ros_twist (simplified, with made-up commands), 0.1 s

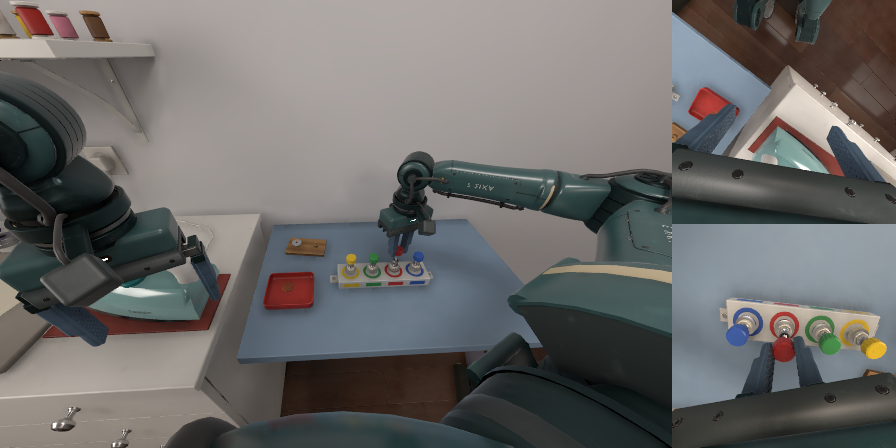R 389 -371 105, 0 0 -100, 11 99 0, 24. L 343 75 247, 0 0 -100, 0 100 0, 110. Base. Camera 105 -41 494, 70 -38 -61, -48 -88 0

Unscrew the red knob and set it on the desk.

right_twist: {linear: {x: 0.082, y: -0.083, z: 0.005}, angular: {x: 0.00, y: 0.00, z: 0.00}}
right_gripper: {position: 0.015}
left_twist: {linear: {x: 0.000, y: 0.000, z: 0.000}, angular: {x: 0.00, y: 0.00, z: 0.00}}
left_gripper: {position: 0.110}
cmd_vel: {linear: {x: 0.000, y: 0.000}, angular: {z: 0.00}}
